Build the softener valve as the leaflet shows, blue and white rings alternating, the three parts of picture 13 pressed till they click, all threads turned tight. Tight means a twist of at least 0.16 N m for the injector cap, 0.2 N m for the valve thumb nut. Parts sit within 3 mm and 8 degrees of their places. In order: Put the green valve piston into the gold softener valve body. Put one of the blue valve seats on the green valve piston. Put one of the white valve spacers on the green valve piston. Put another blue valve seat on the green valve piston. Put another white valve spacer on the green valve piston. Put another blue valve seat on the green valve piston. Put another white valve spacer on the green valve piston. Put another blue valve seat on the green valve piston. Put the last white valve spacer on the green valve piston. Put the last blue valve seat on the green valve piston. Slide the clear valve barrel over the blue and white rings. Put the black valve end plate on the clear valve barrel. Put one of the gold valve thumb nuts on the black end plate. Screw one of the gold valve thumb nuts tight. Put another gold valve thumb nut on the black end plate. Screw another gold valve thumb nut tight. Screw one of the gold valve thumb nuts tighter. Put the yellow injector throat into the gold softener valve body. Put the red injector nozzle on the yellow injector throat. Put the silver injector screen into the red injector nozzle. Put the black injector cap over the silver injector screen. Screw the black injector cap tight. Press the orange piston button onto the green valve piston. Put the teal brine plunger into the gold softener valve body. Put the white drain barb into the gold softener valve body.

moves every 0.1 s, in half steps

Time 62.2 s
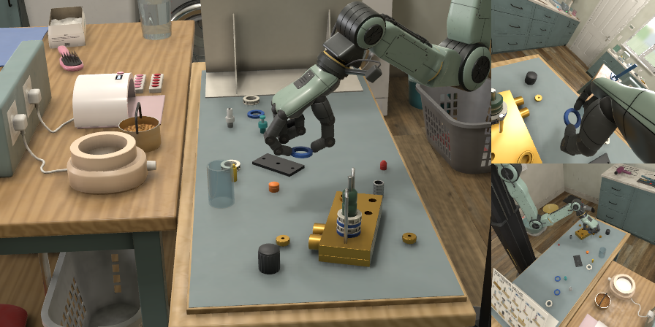C526 R521662596501600501403501478022t522528629i523583630m508554576r487551568e607642658

R548472415499500498500
R548476415499502496500
R547478417
R546484423
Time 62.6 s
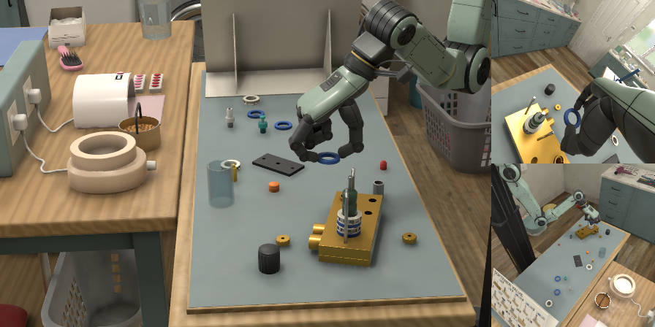C526 R532657577503600501402503479022t522528629i523583630m508554576r487551568e605640648

R544492431
R536504447
R524514463
R511512480
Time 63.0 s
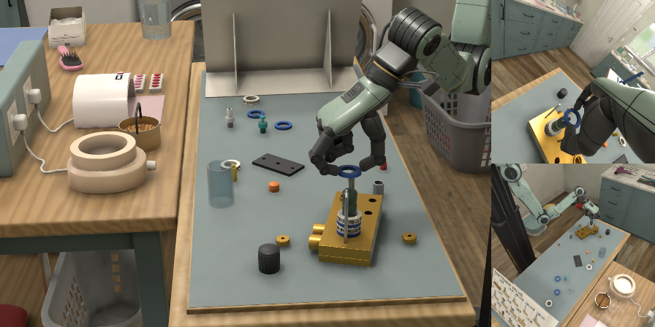C526 R538658567503600501402503479022t522528629i523583630m508554576r487551568e605639642

R503504495
hold
hold
R500508500504498499500
